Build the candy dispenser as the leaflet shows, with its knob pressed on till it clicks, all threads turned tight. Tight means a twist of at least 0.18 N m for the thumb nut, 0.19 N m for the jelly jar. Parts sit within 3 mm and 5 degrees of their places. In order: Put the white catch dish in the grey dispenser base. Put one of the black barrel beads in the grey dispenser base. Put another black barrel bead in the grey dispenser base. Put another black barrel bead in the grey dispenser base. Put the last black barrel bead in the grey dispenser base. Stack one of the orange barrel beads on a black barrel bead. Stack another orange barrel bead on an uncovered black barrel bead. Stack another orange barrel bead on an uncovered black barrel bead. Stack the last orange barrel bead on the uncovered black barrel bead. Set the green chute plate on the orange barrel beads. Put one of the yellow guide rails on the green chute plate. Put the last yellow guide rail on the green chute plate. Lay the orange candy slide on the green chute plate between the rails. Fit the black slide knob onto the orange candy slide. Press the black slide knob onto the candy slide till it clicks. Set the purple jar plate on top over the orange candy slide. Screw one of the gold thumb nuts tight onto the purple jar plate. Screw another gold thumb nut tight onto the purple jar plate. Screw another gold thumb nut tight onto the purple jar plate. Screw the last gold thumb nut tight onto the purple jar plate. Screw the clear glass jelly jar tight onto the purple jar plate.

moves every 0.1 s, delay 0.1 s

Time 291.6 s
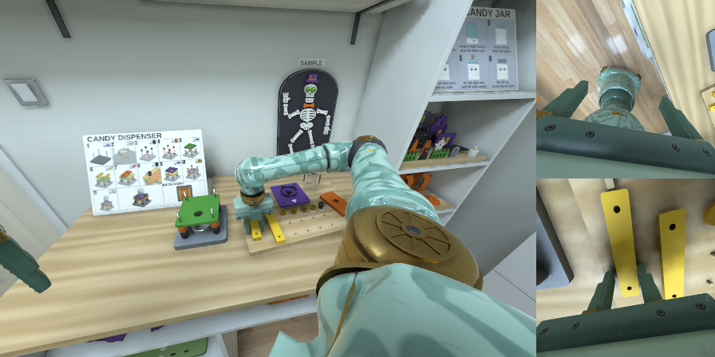C532 R490613354500600500596500527036e560545352 L429550265500600500552500585110e411495195 E440532

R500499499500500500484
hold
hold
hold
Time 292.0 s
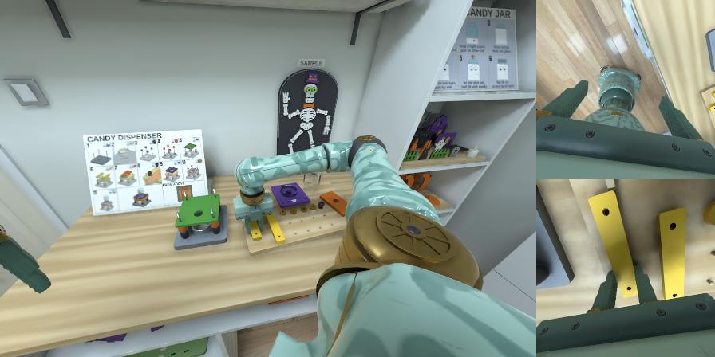C532 R490613354500600500596500527027e560545352 L429550265500600500552500585110e411495195 E440532

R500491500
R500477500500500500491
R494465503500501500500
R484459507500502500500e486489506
